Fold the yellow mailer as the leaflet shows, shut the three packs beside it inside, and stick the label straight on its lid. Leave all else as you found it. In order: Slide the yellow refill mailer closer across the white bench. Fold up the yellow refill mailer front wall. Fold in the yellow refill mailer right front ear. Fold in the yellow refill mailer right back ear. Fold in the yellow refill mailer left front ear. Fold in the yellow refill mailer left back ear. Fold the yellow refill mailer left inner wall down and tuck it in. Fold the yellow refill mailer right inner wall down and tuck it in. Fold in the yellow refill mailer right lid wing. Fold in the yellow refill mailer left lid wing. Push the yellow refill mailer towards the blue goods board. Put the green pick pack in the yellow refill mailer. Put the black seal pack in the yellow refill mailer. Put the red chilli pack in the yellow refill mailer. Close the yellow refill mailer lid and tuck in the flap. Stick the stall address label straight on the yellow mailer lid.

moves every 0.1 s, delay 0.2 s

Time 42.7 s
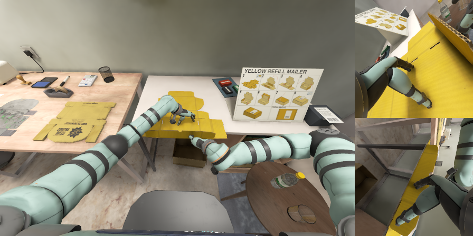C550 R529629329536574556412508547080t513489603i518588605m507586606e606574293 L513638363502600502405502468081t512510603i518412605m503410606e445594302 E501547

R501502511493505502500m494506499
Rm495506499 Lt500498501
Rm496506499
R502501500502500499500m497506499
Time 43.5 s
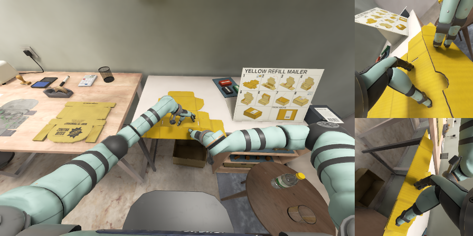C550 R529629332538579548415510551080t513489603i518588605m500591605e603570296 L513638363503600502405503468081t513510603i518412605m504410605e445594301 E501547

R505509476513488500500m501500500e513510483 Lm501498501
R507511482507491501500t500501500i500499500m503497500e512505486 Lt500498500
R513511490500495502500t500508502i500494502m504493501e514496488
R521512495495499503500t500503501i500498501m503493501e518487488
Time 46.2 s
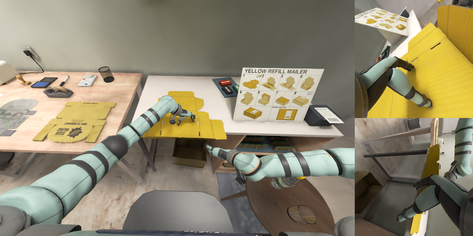C550 R550640319520579559407498535076t513495605i518584605m503584605e623564276 L513638363502600502405503469081t513510603i518412605m503410605e444594301 E501547

Lt500496501
Lt500497500
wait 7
Re504510488
Re507521476 Lt501497501m501498501
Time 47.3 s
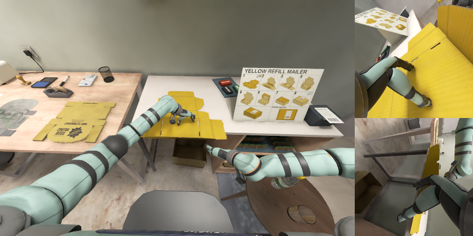C550 R550640319520579559407498535076t513495605i518584605m503584605e623564276 L513638363502600502405503469081t513509602i518412605m503410605e445594301 E501547

Re507525471
Re504526471 Lm501499501
Re502526471
Re499527470
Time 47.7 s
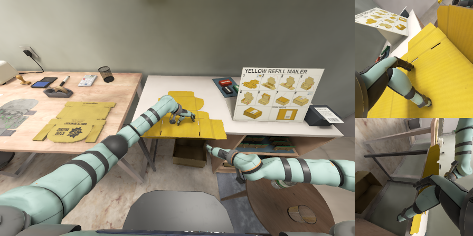C550 R550640319520579558407498535076t513495605i518584605m503584605e625571268 L513638363502600502405503469081t513509602i518412605m503410605e444594301 E501547

Re496528469
R500499501e493529469
Re490530470
Re492521478
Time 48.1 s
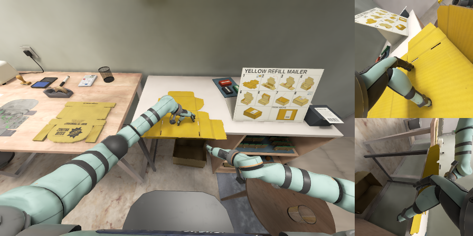C550 R550640319520579558406498535076t513495605i518584605m503584605e625583255 L513638363502600502405503469081t513509603i518412605m503410605e444594301 E501547

hold
hold
hold
hold
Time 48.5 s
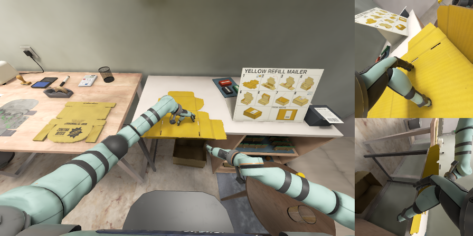C550 R550640320520579559407498535076t513495605i518584605m503584605e622591247 L513638363502600502405503469081t513509603i518412605m503410605e445594301 E501547

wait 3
R506495510498501501500
R511490519497502502500
R508489526495502503500
R501490529492502504500
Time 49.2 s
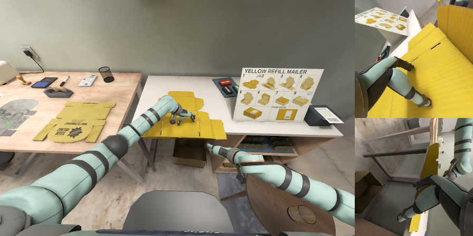C550 R551639322520580557407497536076t513495605i518584605m503584605e623590248 L513638363502600502405503469081t513509603i518412605m503410605e445594301 E501547

R493490531488502507500
R487490530484502510500 Lm502498500
R480489524481501511500
R474489516479500511500
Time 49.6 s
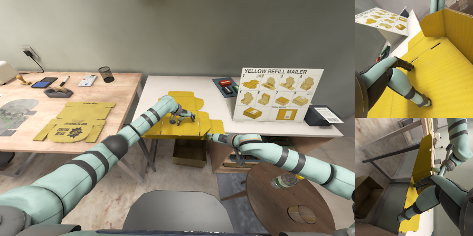C550 R550635334514588544408495540076t513495605i518584605m504583605e623583261 L513638363502600502405503469081t513509603i518412605m503410605e444594301 E501547

R470492506479500508500
R469496498480500505500 Lm501498501
R475501490486500503500
R484504487493500501500 Lm501498502
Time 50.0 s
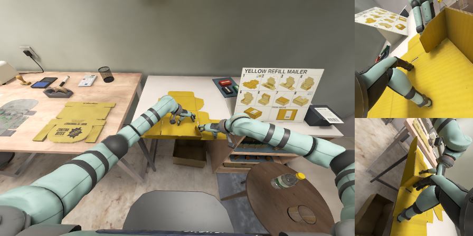C550 R538632338502599516409495542076t513495605i517583606m503584605e617577278 L513638363502600501405502469081t513509603i518412605m504410604e445594301 E501547

R492503491497500500500
R499499498
R511491511
R521483523499502501500i501501499
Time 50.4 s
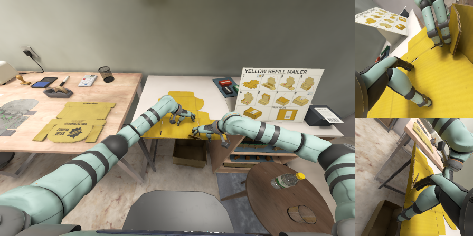C550 R532633334501600505409498542076t513495605i517583606m503584605e613578283 L513638363502600502405503469081t513509603i518412605m504410605e445594301 E501547

R525482534492513504500
R524485540486524508500
R519490533483527511500 Lt500497500m501498501
R516495521482526514500i500500501 L500509499
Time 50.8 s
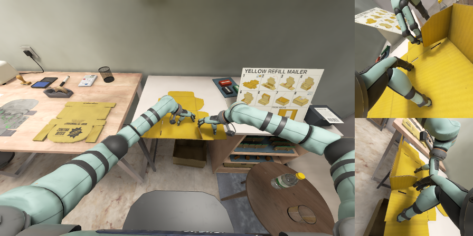C550 R540627345496600497416499554076t513495605i518584605m503584605e614572285 L513638363502600502405503469081t513509603i518412605m504410605e445594301 E501547

R513497512482525516500 L500504498
R510498508482525518500 L500498498498499503500
R508498505481526520500 L499495497499496502500t500500501m500499501
R507497503482526521500 L497493493500490501500t499503501m500499500e488503498
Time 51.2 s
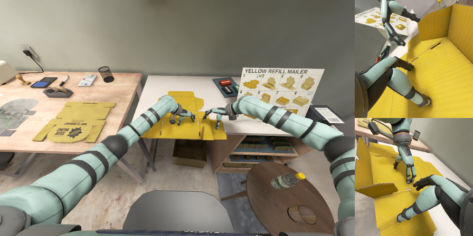C550 R545624352469592476443502582077t513495605i518584605m503584605e614571285 L513637362502600501405502469081t513507603i518412605m504410606e444594300 E501547

R506496502484525520500 L489492485500477500500t499504500m499501499e477512490
R505496503485524519500 L482493478500465500500m499502499e476523478
R507497508487522517500 L479494475500460499500t500501500e484528471
R510500514490521515500 L480495477501462498500
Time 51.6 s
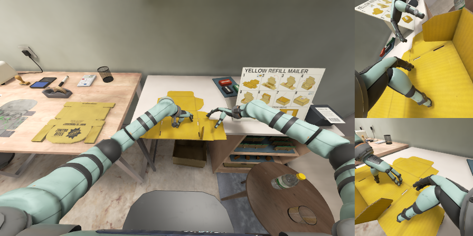C550 R547623354433569473476515596076t513495605i518584606m503584605e615574280 L509635357500600501416501446081t513510603i518412605m504409606e437597297 E501547

R515509526494520513500 L486499485501474499500
R518520535498519510500 L493503492500488500500
R512526524500512505500 L497509497499496501500
R503525508501505501500 L498513499500499501500
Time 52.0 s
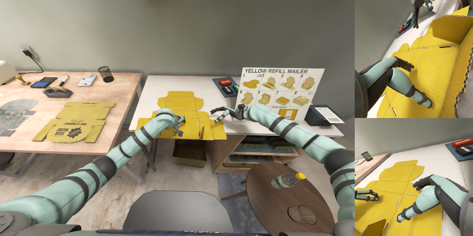C550 R553624364414549489502525597076t513495605i518584606m503584605e615579278 L503634350502600503449503414081t513511603i518412605m503411605e433608286 E501547

R499514499 L499508498505500500500
L499502496510500500500
L498502496512500500500
R499499500 L498503497513500499500m501500500
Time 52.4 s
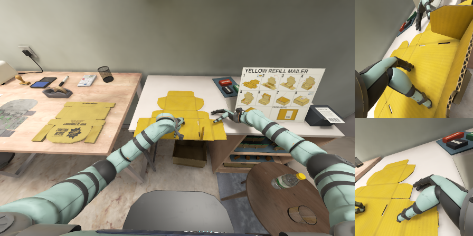C550 R555633368412546496509525596076t513495605i518584606m503584605e609587279 L502638350501600508451507413081t512511603i518412605m503410605e433610283 E501547

L499503497513501499500
R496499500 L499503497511501500500
R487498500 L499503498506500500500t501500500
R477498500 L499503499502500500500
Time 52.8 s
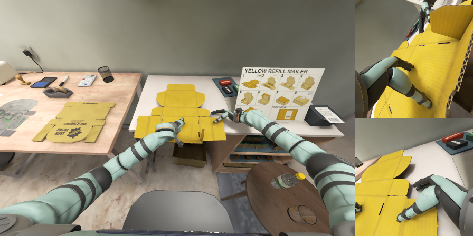C550 R555633369412547496509525596076t513495605i518584606m503584605e609587279 L502638349502596526451524416081t512511603i518412605m503410605e429613278 E501547

R471499500
R473499501501498500500t500501500i500498500m500497500 L498503500499500500500m501501501
R486498504505488496500t500503500m500498500 L498504502492500500500
R500498507509477492500t500511502i499493501m500496500 L499506504485500500500m500502501
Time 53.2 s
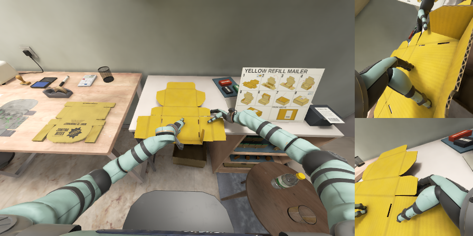C550 R545633369412547496509524597076t513495605i518584606m503584605e607586282 L502638349502596530451527417081t512511603i518412605m503409605e429614276 E501547

R505497509511471489500t500521501i499487501m500493500 L499508504482500501500
R503494509512470486500t501522500i500486501m500492500 L499509504482500501500t502499501
R495489508512472481500t501522498i500486500m500492500 L498509502488500500500
R487484508512473477500t501515497i500490499m500493500 Lt503498501
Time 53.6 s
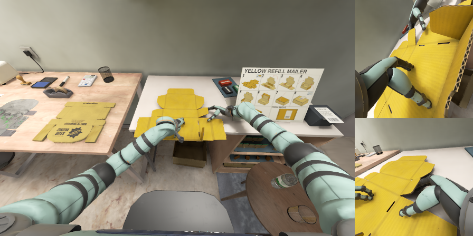C550 R545633372424560475477512597054t513509607i517574607m503578605e598588290 L503638350501600509451509413081t512512603i518412605m503410605e432611282 E501547

R482486507513473476500t499490499i501502498
R481491506515473477500t499490500i501501498m500492500 Lt503497501
R481496506518473479500t499486500i501508499m500499500 Lm500502502
R480499506520473482500t500495500i501504500m500499500
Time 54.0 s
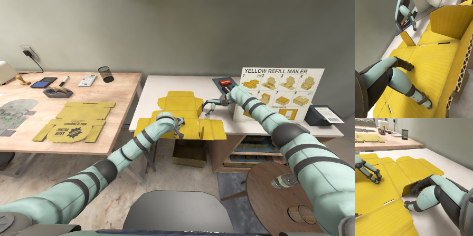C550 R541629374462585464442508581035t513519605i517564605m504570605e588578301 L503638350502600503451504413081t512512603i518412605m504410605e434610284 E501547

R480502505520473485500t500497500i501505500e484493508
R481506505519474487500t500501500i500499500m500498500 Lt503497501
R482511504518475490500t500506499i500497500
R483514503516477492500t501512498i499493500m500497499 Lt503496501
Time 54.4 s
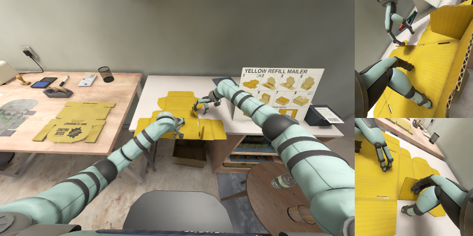C550 R534630378497599484415506553044t513511605i518568605m504568605e580574306 L503638350502600503451504413081t513512603i518412605m504410605e434610284 E501547

R490509502510486496500t501518497i499490499m500495499
Rt500497500i500502500m500499500
R500500500i500505501m500501501 Lm499503501
R500500500500500500500i501508502 Lt502495501
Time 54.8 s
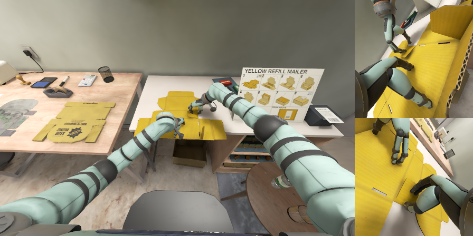C550 R529634379508600504405507530025t514524603i517559604m504564604e574575307 L503638350502600503451504413081t513512603i518412605m504410605e434610284 E501547

Ri501506501
hold
Lt503494501m499504502
hold
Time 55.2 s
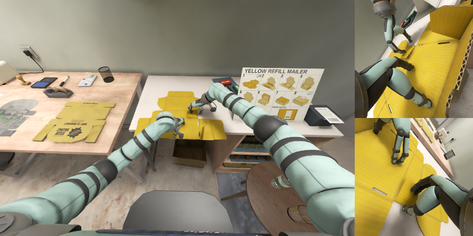C550 R529635379508600505405507530039t513514604i518567606m504565606e574576307 L503638350502600503451503413081t513511603i518412605m504409605e434610284 E501547

Lt503493501m499505502
Lt503494501
Ri500500499 Lt503495501m498506502
Ri499499500 Lt502496500
Ri499499500 Lm498507502
R506490498i499499500
R516475493i500499500 Lt503496501
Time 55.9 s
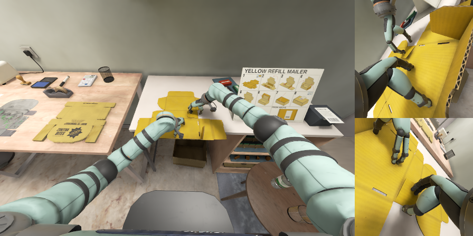C550 R529635380508600504405507530040t513513604i518568605m504565606e574576307 L503638350502600503451503413081t513510603i518412605m503409605e434610284 E501547

R516468486500507501500i500498500
R506473478499518503500 Lm499507501
R495480472498529505500 L499498500
R487485469498538506500 L498477500m499507501e500494508
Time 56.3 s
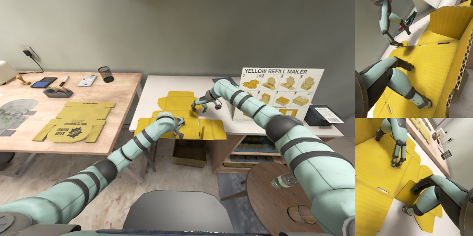C550 R533626376508600505406506534040t513513604i517566605m504565606e585573305 L503638350502600503451504413081t513511602i518412605m503410605e434610284 E501547

R484489472498535506500t500498501i500502500m500502500 L498457501500500500500t501498501
R485493479499523505500 L496449500500501500500t498502501m501497500
R487498485500512503500t500496500i500505500m500505500 L485459497502505502500t498501501i500501500m501497499
R487500489500507501500 L467477492504510505500m501497499
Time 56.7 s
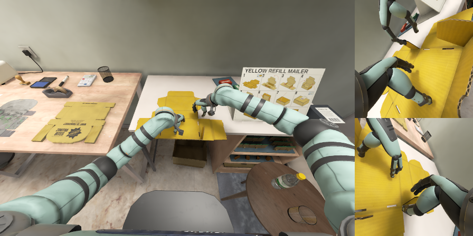C550 R529619363502600500433501574040t513513604i517565605m504566606e599570297 L502629350501600502451503413081t515507603i518412605m502416606e433607286 E501547

R486502491500506500500t500496500i500504500m500504500 L448490486507515507500t499498500i500502500m500501499
R485503492500505500500t500496500i500503500m500503500 L433495480510520509500t499498501m500501500
R483504491500504500500t500495500i500504500m500504500 L428497474512523511500t499498501m501500500
R484505491501504500500t500495500i500504500m500504500 L433498470513523513500t500492502i500501500m500502500
